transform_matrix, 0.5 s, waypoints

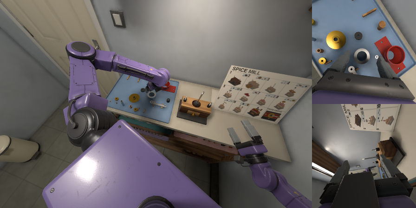R 489 -146 179, 67 74 0, 0 0 -100, 94. L 451 370 108, 16 45 -88, 95 -33 0, 80. Base. Head 40 58. Camera 102 46 663, 41 34 -85, 64 -77 0
right matrix: 0.744 -0.002 0.668 0.489 -0.668 0.001 0.744 -0.146 -0.002 -1.000 -0.001 0.179; gripper: 0.094
left matrix: 0.287 0.945 0.156 0.451 0.829 -0.327 0.453 0.370 0.479 -0.001 -0.878 0.108; gripper: 0.080
base: 0.000 0.000 0.000
head: 0.696 1.011

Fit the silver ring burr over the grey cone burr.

right matrix: 0.744 -0.003 0.668 0.490 -0.668 0.002 0.744 -0.147 -0.003 -1.000 -0.001 0.179
left matrix: 0.327 0.926 0.188 0.450 0.801 -0.377 0.466 0.378 0.502 -0.002 -0.865 0.032
